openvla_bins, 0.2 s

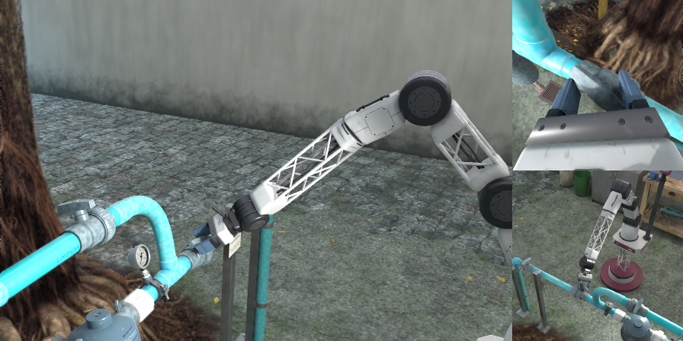R -178 225 1747, -86 49 10, -20 -52 83, 64. Camera 1742, 6 -94 -34

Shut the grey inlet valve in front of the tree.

128 127 129 123 136 131 154
